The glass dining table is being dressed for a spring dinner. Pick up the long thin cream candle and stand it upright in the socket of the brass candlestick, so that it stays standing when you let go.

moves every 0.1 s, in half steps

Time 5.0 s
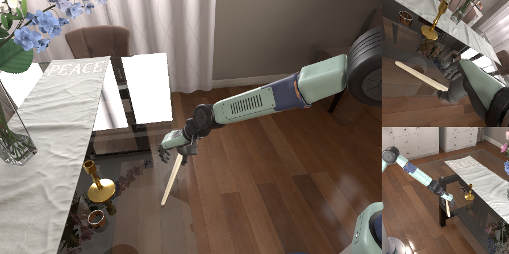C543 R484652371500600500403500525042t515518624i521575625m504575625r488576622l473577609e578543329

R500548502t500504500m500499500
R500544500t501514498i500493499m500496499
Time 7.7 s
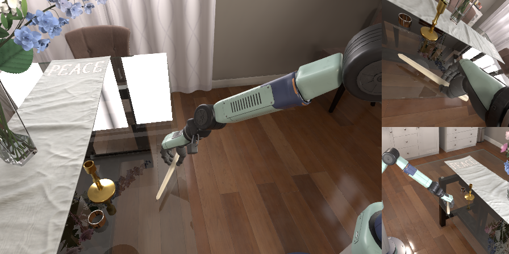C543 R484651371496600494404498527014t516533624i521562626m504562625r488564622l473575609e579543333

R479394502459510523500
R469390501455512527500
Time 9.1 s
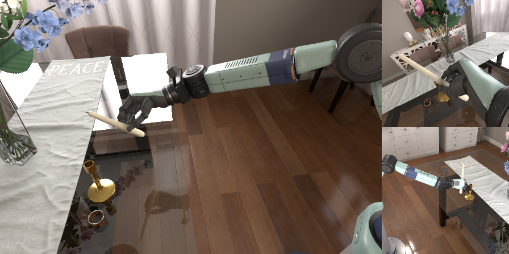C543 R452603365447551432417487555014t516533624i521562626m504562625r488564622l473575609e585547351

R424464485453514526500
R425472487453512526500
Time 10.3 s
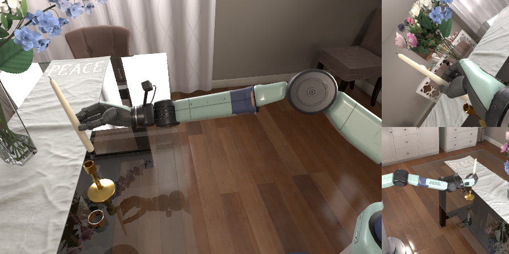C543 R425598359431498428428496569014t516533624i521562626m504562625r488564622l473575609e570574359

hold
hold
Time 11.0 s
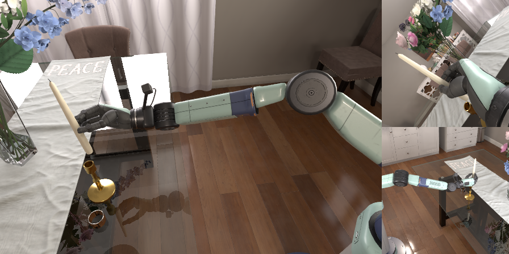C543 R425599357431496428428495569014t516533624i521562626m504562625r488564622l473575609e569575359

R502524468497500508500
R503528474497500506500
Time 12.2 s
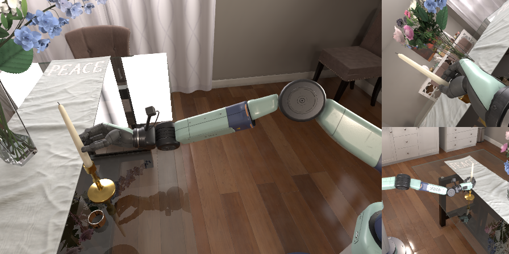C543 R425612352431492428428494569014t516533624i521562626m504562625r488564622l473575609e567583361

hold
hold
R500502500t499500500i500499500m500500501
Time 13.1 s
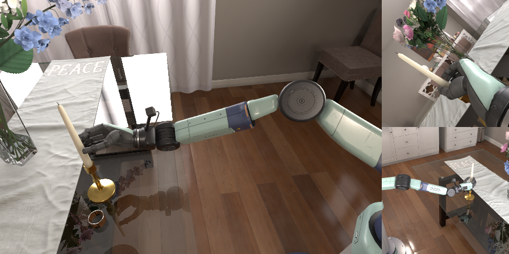C543 R425612352431493428428494569029t516525625i521570626m504570625r488571622l472583609e567583361

R502500502t499481499l500512498
R508500510t500489500r500510499l500501500
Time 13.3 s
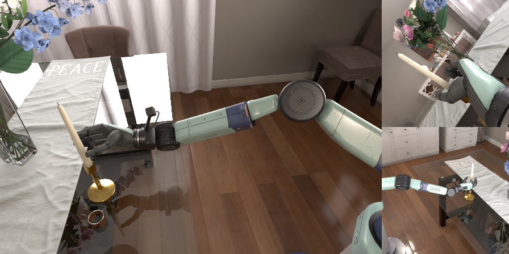C543 R425612352431493428428494569060t515510624i521585625m504585625r488585622l472596607e567583361

R519498520l500495502
R533498532r500501500l500495502
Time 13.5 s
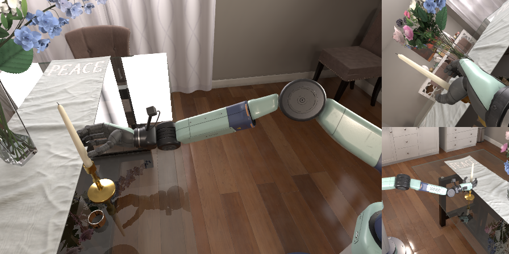C543 R426612353431492428428494569066t515506624i521588625m504587625r488588621l472593608e568582361

R549496543
R566490552
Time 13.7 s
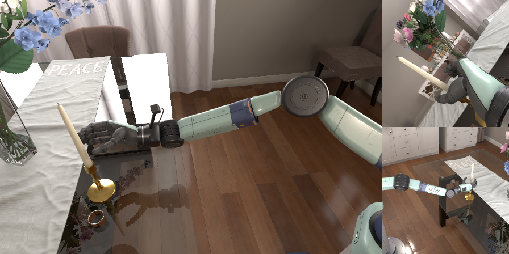C543 R429612356431492428428494569067t515506625i521588625m504587625r488588622l472591609e570581363

R581484559
R584482555
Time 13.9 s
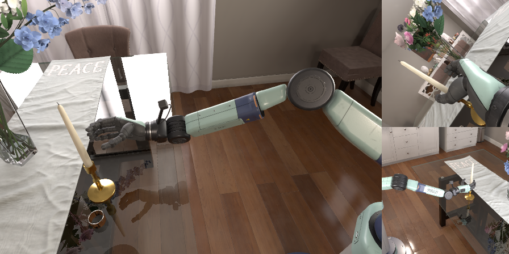C543 R435611360431492428428494570067t515506625i521588625m504587625r488588622l472590609e575577367

R581478549
R569480536
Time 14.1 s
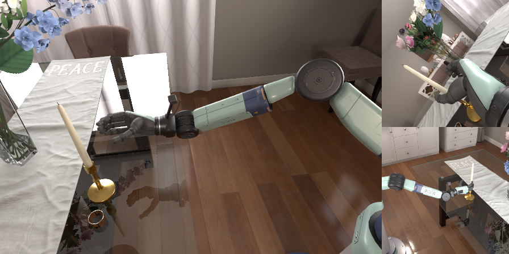C543 R441609365431492428428494570067t515506625i521588625m504587625r488588622l472590609e580573370

R556482526
R536488514
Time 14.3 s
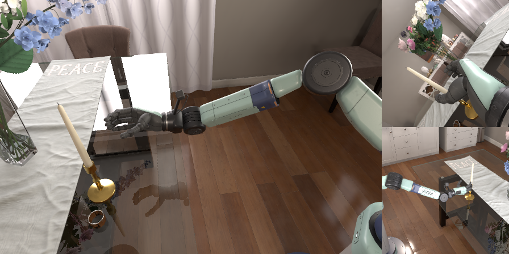C543 R446608367431493428428494570067t515506625i521588625m504587625r488588622l472590609e584570371

hold
hold
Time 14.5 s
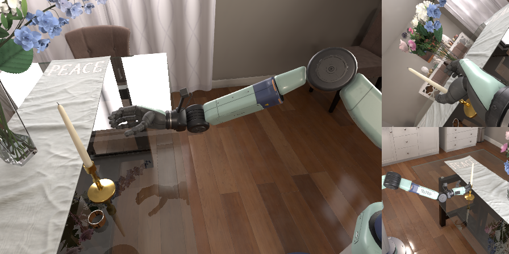C543 R449607368431493428428494570067t515506625i521588625m504587625r488588622l472590609e585568372

hold
hold
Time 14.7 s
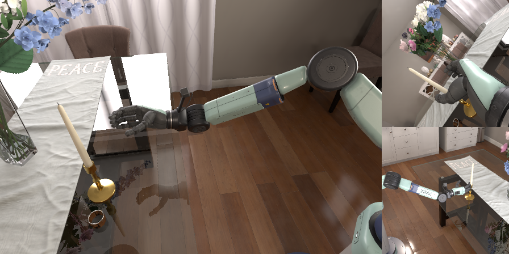C543 R449607368431492428428494569067t515506625i521588625m504587625r488588622l472590609e585568372

hold
hold
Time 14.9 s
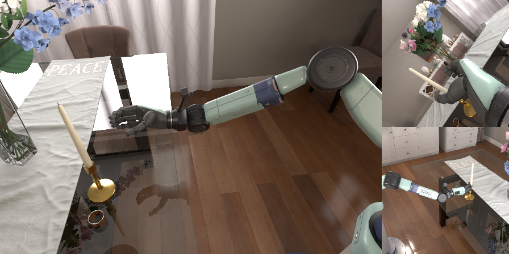C543 R449607368431492428428494569067t515506625i521588625m504587625r488588622l472590609e585568372

R500500500
hold
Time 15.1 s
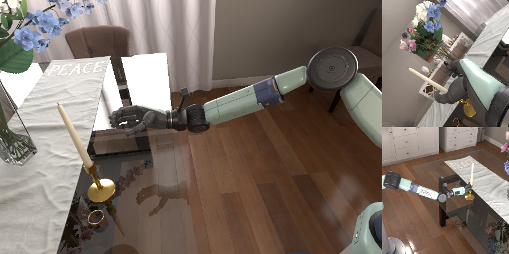C543 R449607368431492428428494569067t515506625i521588625m504587625r488588622l472590609e585568372

hold
hold
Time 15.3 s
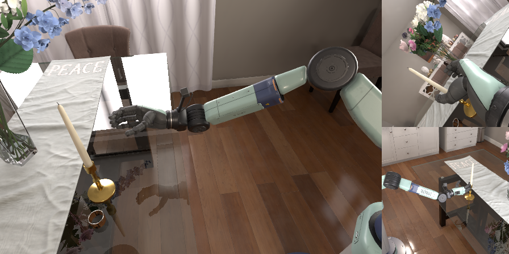C543 R449607368431492428428494569067t515506625i521588625m504587625r488588622l472590609e585568372

done
